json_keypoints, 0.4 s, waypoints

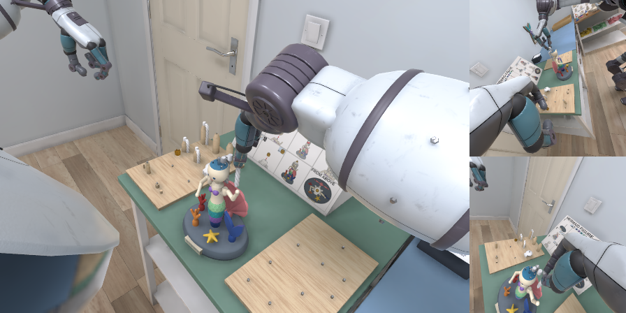R 587 157 256, -7 17 -98, 79 62 5, 0, tips 22 45 153, 24 69 155, 9 55 79. L 482 645 272, 1 0 -100, -49 87 -1, 14, tips 24 -34 133, 26 -83 135, 9 -54 92. Camera 239 -167 609, 57 56 -60, 74 -67 8
{"right": {"points": [595.0, 136.0, 373.5, 578.7, 150.6, 255.1, 594.4, 163.0, 256.1], "thumb": [21.8, 45.2, 153.0], "index": [24.4, 69.4, 155.1], "middle": [8.9, 55.4, 78.7]}, "left": {"points": [480.9, 645.5, 392.5, 473.4, 659.9, 272.4, 489.9, 630.3, 272.6], "thumb": [24.2, -34.2, 133.3], "index": [25.8, -82.7, 135.4], "middle": [8.7, -54.4, 92.4]}}

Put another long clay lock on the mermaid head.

{"right": {"points": [593.2, 137.2, 372.2, 576.5, 151.7, 253.8, 592.2, 164.0, 254.8], "thumb": [22.4, 55.6, 149.9], "index": [26.0, 59.4, 151.9], "middle": [8.9, 54.6, 79.1]}, "left": {"points": [479.4, 643.8, 392.9, 473.6, 658.8, 272.8, 489.7, 629.4, 273.0], "thumb": [24.2, -34.5, 133.1], "index": [25.9, -82.0, 135.2], "middle": [8.8, -54.4, 92.1]}}
